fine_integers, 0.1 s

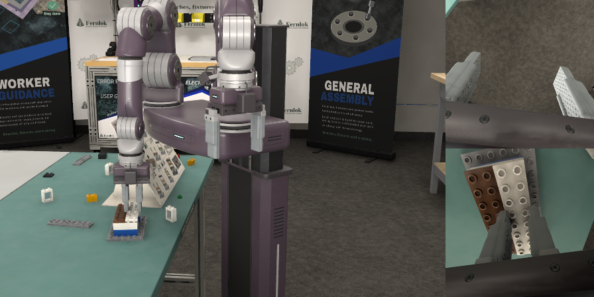R 234 -46 827, 1 0 -100, -87 49 -1, 25. L 218 419 1089, 1 0 -100, -100 2 -1, 94. Base. Camera 840 1291 1360, -54 -80 -25, -83 56 0
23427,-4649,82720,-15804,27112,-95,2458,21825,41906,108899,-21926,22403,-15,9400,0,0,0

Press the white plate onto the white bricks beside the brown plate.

23421,-4589,82562,-15822,27117,-53,0,21845,41911,108885,-21929,22406,1,9400,-9,-3,1
